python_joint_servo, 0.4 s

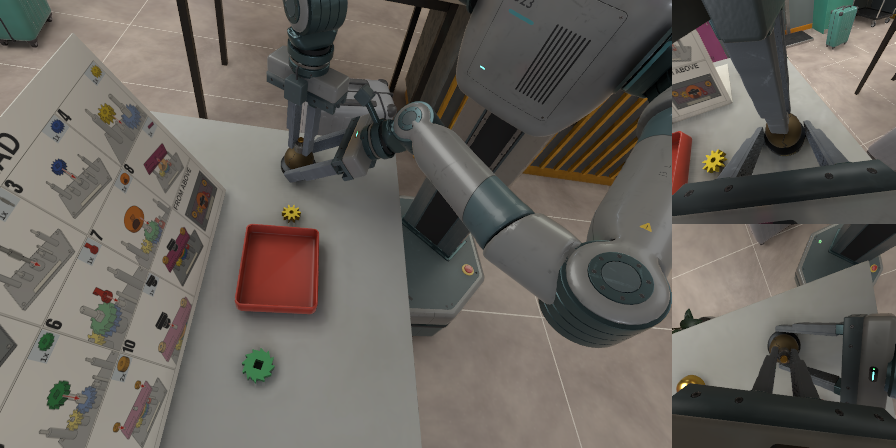R joints 113 45 -118 128 -84 71 64, 478 -217 66, 0 0 -100, -25 97 0, 22. L joints 78 10 -101 121 -151 57 -114, 478 -216 17, 34 -68 -65, -89 -45 1, 73. Torso joints 653. Base. Camera 856 138 553, -50 -30 -81, -69 71 16
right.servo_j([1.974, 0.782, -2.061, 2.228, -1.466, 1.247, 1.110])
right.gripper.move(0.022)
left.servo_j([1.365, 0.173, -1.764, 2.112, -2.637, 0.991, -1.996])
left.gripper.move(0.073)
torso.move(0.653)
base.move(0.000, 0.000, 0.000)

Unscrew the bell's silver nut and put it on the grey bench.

right.servo_j([1.942, 0.792, -2.023, 2.230, -1.477, 1.273, 0.058])
right.gripper.move(0.000)
left.servo_j([1.362, 0.173, -1.766, 2.112, -2.645, 0.991, -1.998])
left.gripper.move(0.063)
torso.move(0.655)
